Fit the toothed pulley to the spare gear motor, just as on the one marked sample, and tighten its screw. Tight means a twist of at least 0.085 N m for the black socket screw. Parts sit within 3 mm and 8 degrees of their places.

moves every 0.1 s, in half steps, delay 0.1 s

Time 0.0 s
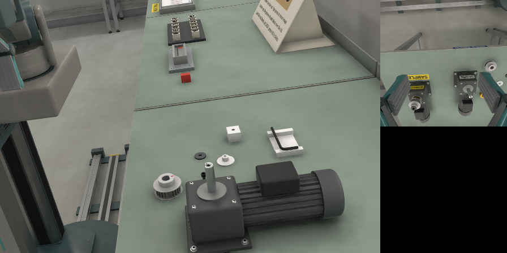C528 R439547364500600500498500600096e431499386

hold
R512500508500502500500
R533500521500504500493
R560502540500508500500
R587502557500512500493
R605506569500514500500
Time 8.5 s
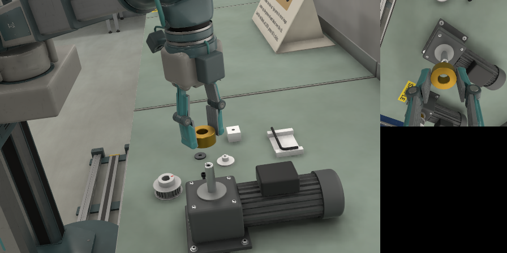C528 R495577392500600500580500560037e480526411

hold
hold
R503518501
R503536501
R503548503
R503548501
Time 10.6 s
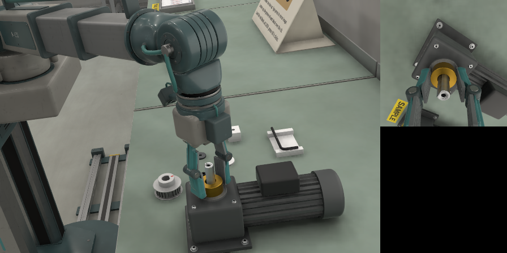C528 R496600392500600500581500559037e480546411

hold
hold
hold
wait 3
R501478502500504500500
R498456505500508500500
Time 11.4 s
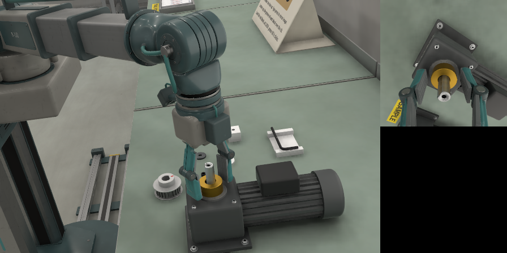C528 R496600392500600500581500559050e480546411

R487428521500516500500
R471416540500526500500
R450428567500532500500
R431454590500536500500
R422490603500538500500
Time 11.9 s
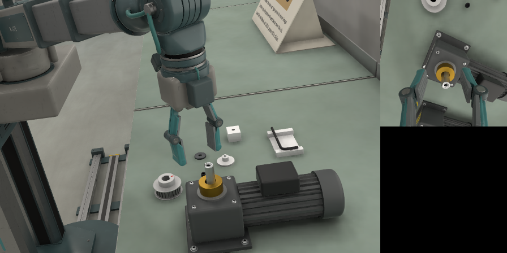C528 R491587399500600500589500546050e476535416

R422524604500540500500
R432558592500540500500
R444584573501538502500
R463594550501532502500
R476592532503524501500
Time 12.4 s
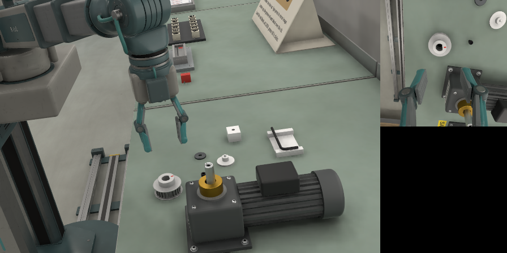C528 R477595418500600500598500521050e462540435

R487574516500516500500
R494554507500510500500
R497532503
hold
hold
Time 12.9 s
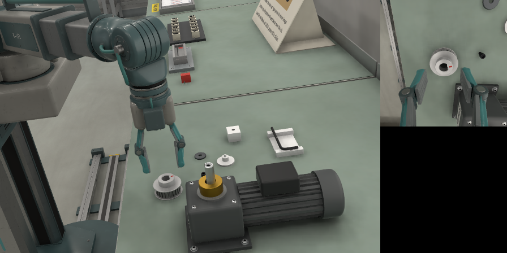C528 R475607421500600500599500511050e459552440

hold
hold
R502514499
R502526499
R502536499
R500534500
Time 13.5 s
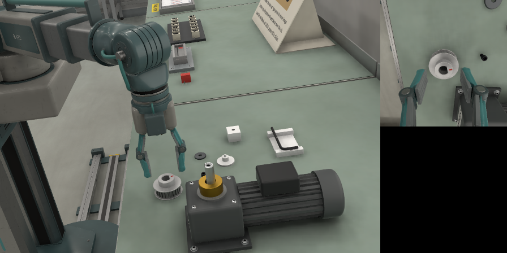C528 R475610421500600500599500511050e459554440

R500528500
R500522500
hold
hold
hold
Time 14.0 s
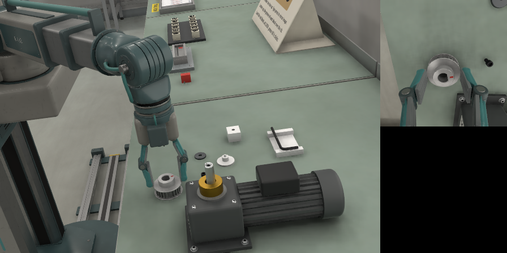C528 R475615421500600500599500511050e459559440

hold
R499500498500500500460
R499500498500500500460
R500500500500500500460
R500500500500500500460
R500500500500500500463
hold
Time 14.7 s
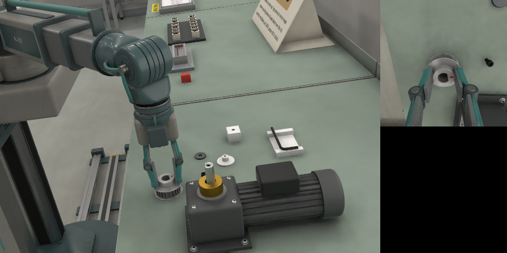C528 R475615420500600500599500511031e459559439

hold
hold
hold
hold
R500484500500486500500
R500464500500470500500
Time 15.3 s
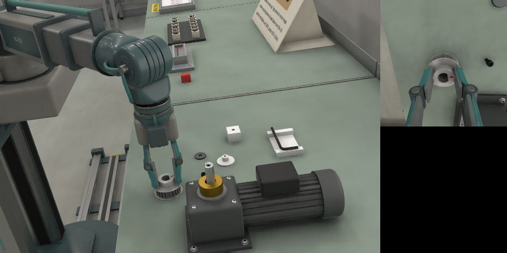C528 R475615420500600500599500512030e459559439

R500436500500448500500
R500416500500430500500
R502404499500418500500
R503400497500412500500
R506404493500408500500
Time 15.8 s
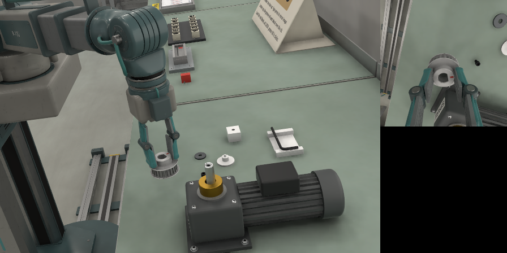C528 R475601420500600500586500551030e459549439

R507412491500408500500
R511422485500408500500
R514430481500408500500
R518438475500406500500
R521448472500406500500
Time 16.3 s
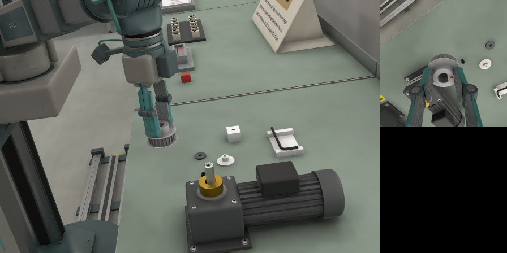C528 R477584418500600500539500592030e461534437

R525458468500406500500
R528468462500408500500
R532478458500408500500
R534486453500408500500
R537494450500408500500
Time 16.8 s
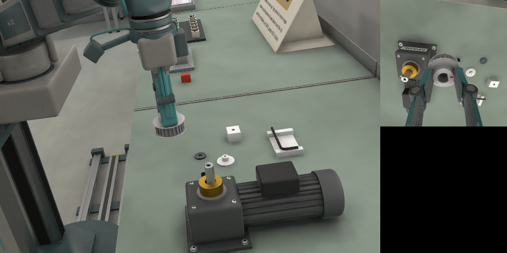C528 R482577410500600500475500597030e466526430

R539498449500408500500
R538500447500408500500
R538500447500406500500
R538500447500408500500
R537500450499410498500
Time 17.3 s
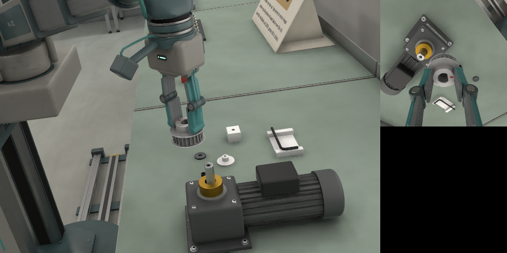C528 R490576400500600501422500562030e474525419

R533502456497418499500
R528506464497428499500
R519512477500446500500
R510516487500462500500
R504514494500478500500
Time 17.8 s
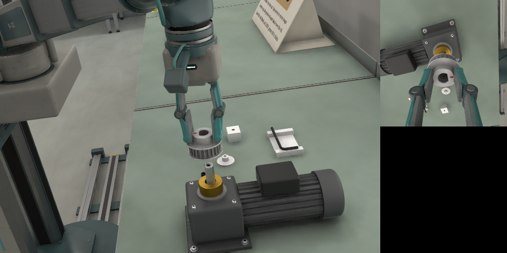C528 R496578392500600500401500516030e480526411

hold
R500504500
hold
hold
hold
R500512500500498500500
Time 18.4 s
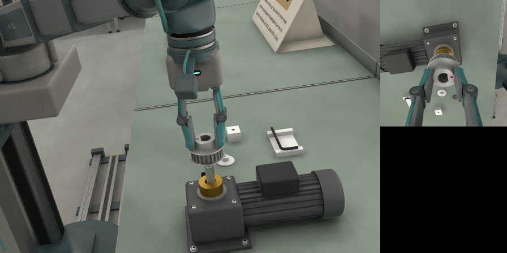C528 R496579392500600500400500509030e480528411

R500522500
R500528500
R500526500
R498524501
R500528500
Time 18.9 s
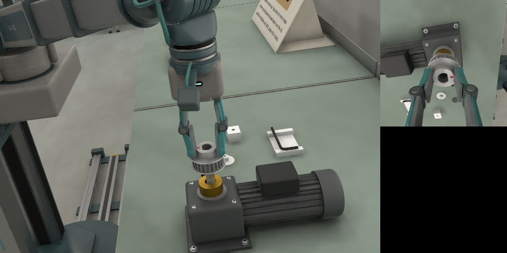C528 R496584392500600500400500508030e480531411

R500532500
R500536500
R500530500
R500524500
hold
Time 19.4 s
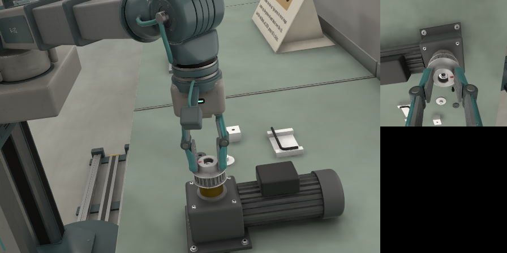C528 R496590392500600500400500508030e480537411

hold
hold
hold
hold
R501504502500500500515
R501504502500500500511
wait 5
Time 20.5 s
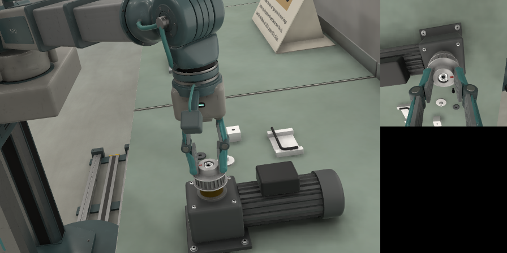C528 R496591392500600500400500508030e480538411

R500502500
hold
hold
hold
hold
R499480507500496500500
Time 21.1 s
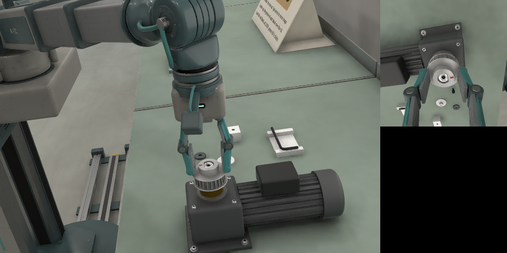C528 R496591392500600500400500508042e480538411

R498462520500490500500
R495458556500482500500
R491466593500476500500
R487482625500472500500
R487498640500470500500
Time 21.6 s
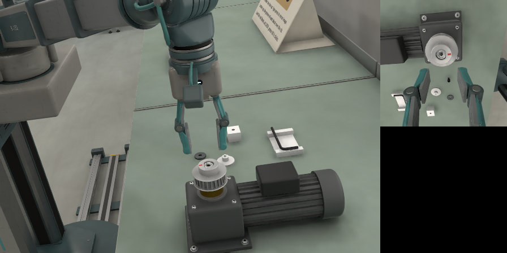C528 R495585401500600500400500498042e479533418

R486512643500470500500
R486524643500468500500
R485538639500468500500
R487554634503466501500
R489576618503468501500
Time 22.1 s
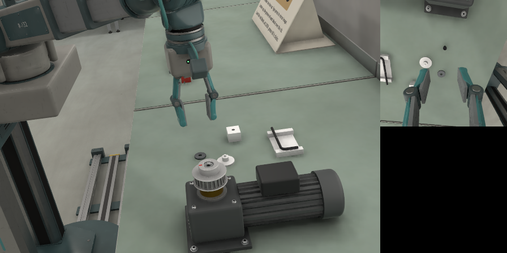C528 R492589430500600499403500476042e475536444

R490592600502470499500
R492600573500474500500
R494594548500478500500
R497576525500484500500
R500556511
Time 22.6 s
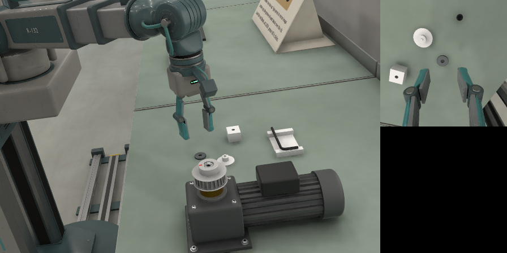C528 R491607447500600500409500458042e472551462

R500534504
hold
hold
hold
hold
R500514500
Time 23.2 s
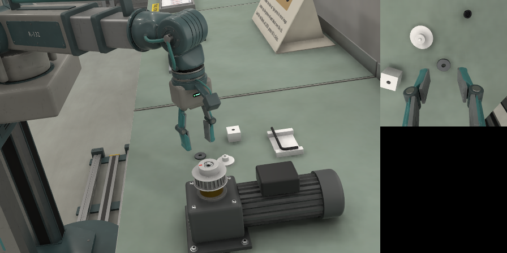C528 R491613448500600500410500456042e471557463

R500528500
R500536500
R500534500
R500528500
R500522500
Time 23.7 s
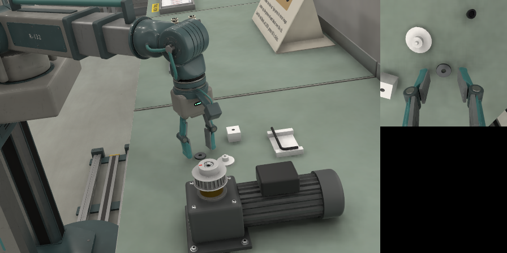C528 R491618448500600500410500456042e471561463

hold
hold
R500502500
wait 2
R500500500500500500460
R500500500500500500460
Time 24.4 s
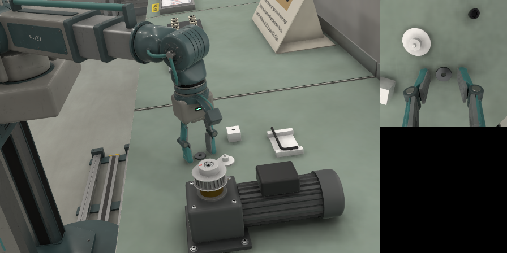C528 R491620448500600500410500456042e471564463

R500500500500500500460
R500500500500500500465
hold
hold
hold
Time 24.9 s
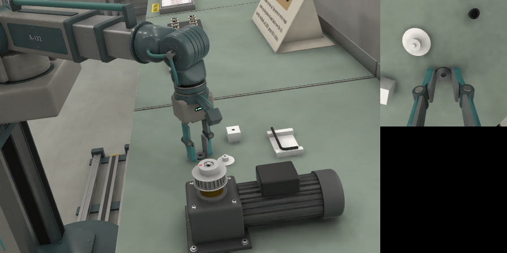C528 R491620448500600500410500456023e471564463

hold
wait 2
R500480500
R501456497500502500500
R501424491500506500500
R501400482500510500500
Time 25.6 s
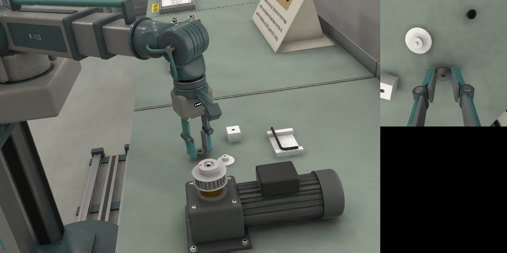C528 R491616447500600500410500456023e471561463

R503388466500514500500
R504384448500516500500
R508392425500516500500
R509404407500518500500
R511420391501520502500
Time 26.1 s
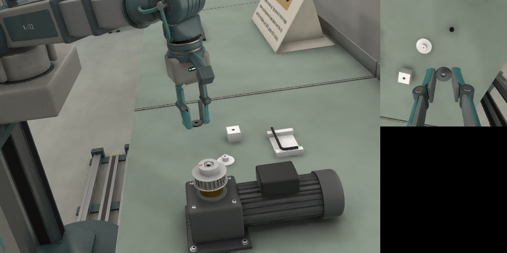C528 R492595438500600500406500465023e472544456

R510434381501520502500
R512450373500520500500
R511462367500518500500
R511476367500518500500
R513484371500518500500
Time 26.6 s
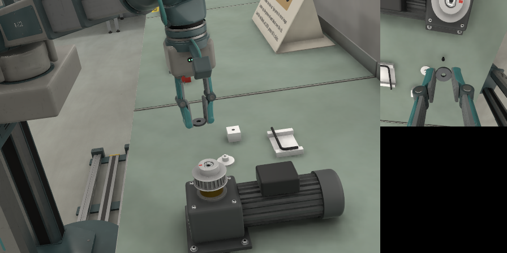C528 R494583414500600500402500478023e477532434

R512494384498516501500
R509502403498512501500
R506512432498510501500
R503518460
R500516480
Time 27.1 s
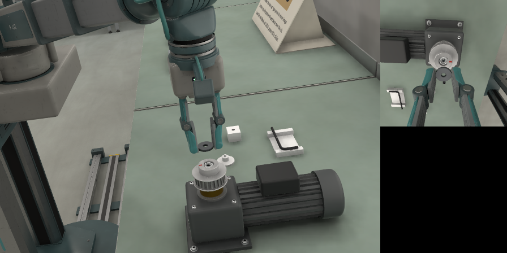C528 R496583394500600500401500488023e480530413

hold
hold
hold
hold
R500512500
R501522502
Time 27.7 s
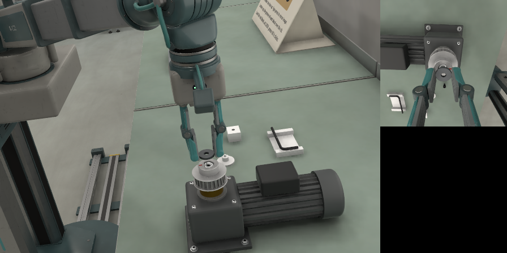C528 R496584392500600500401500489023e480532411

R503526501
R502522499
R500514500
hold
hold
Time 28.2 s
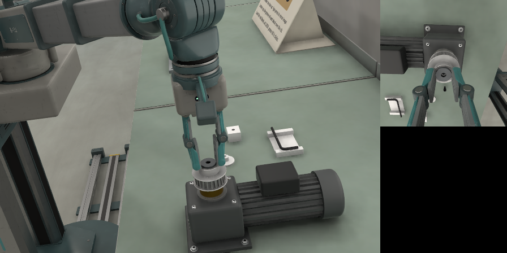C528 R496588392500600500401500489023e480536411

R500502500500500500514
R500502500500500500510
hold
hold
hold
hold
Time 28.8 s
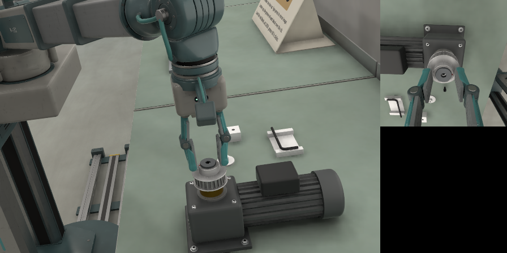C528 R496589392500600500401500489033e480536411

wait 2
R500480504500504500500
R499464513500510500497
R495460544500520500500
R491472577500528500495
R488494605500534500500
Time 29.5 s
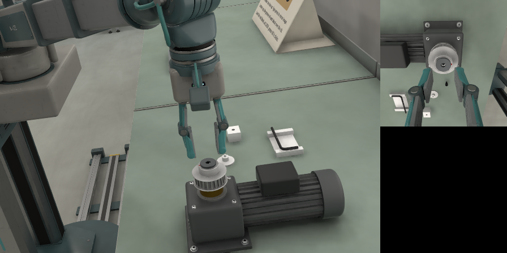C528 R495584396500600500400500495029e480532413

R485516619500538500500
R485542619502540499500
R487564608502542499500
R492584588502538499500
R493598566500534500497
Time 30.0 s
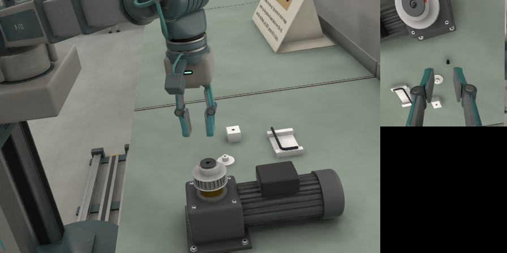C528 R493590418500600500402500522028e476536434

R495598544500528500500
R496588526500522500500
R499566513500516500500
R500548506500510500500
R501528502
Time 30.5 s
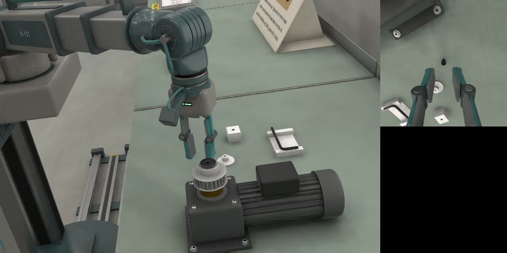C528 R492607425500600500408500539025e474552443

hold
R500504500
hold
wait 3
R500514500
R500528500
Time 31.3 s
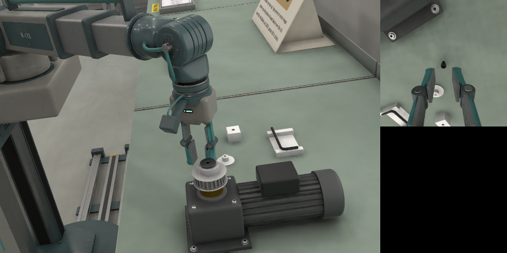C528 R492610426500600500408500540025e474555443

R500536500
R500536500
R500528500
R500522500
hold
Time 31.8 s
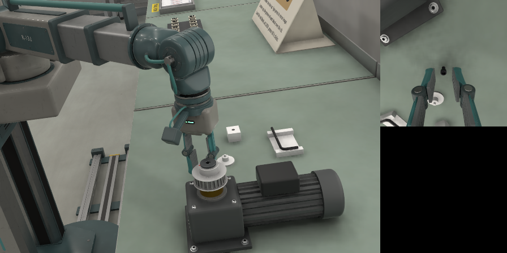C528 R492616426500600500408500540025e474560443

hold
hold
hold
R500500500500500500474
hold
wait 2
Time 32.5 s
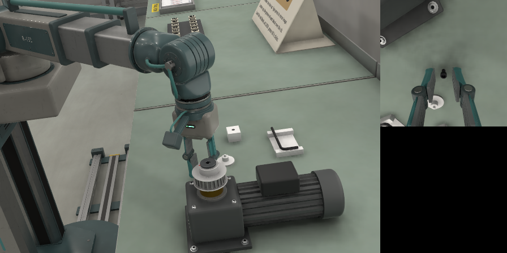C528 R492618426500600500408500540025e474561443

hold
hold
hold
hold
hold
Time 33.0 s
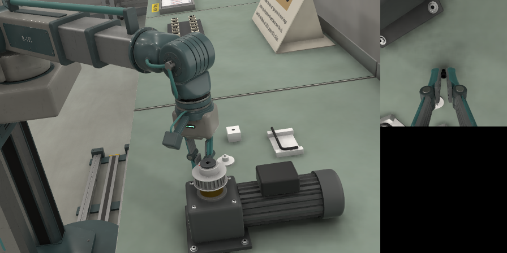C528 R492618426500600500408500540008e474561443

hold
R500476500500494500500
R499450498500488500500
R500414494500476500500
R502388488500466500500
R503374477500458500500
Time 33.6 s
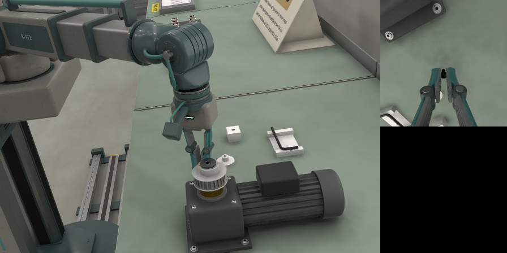C528 R492611425500600500406500535008e474556443

R505372465500452500500
R506384452500448500500
R506398441501448502500
R506418428501448502500
R508436416500448500500
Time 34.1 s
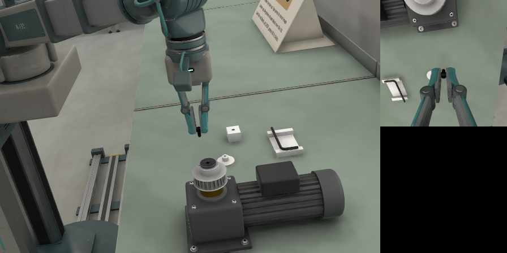C528 R493587418500600500400500503008e476535436

R511458407500448500500
R512474399500450500500
R512488404500454500500
R509498414500460500500
R507510439500470500500
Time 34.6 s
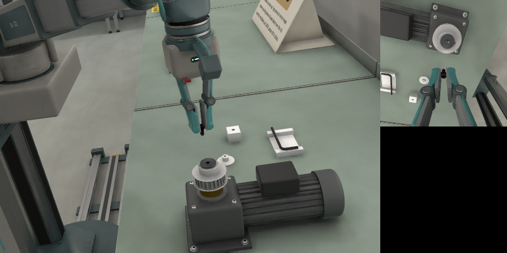C528 R495578400500600500405500468008e479527418

R504520464500478500500
R502520484
R500512494
hold
hold
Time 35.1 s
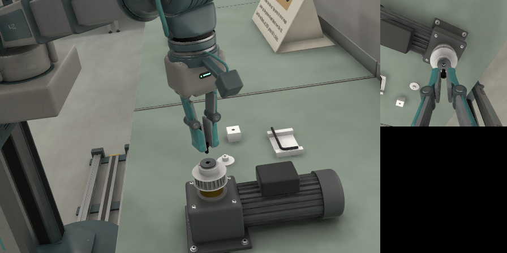C528 R496581392500600501411500454008e480529411

hold
R500508500
R500518500
R500522500
R500520500
R500516500
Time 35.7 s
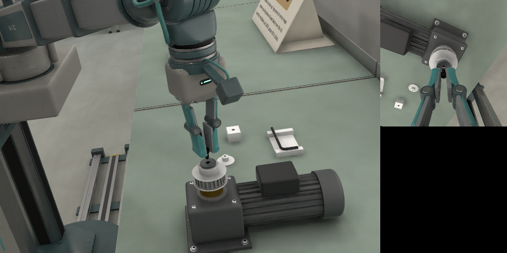C528 R496583392500600501411500454008e480531411

R500516500
R500516500
R500514500
R500510500
hold
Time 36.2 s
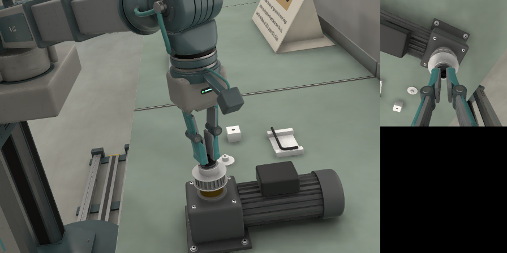C528 R496586392500600500411500454008e480534411

hold
R500504500500546500500
R500504500500592500500
R500504500500630500500
R500504500500644500500
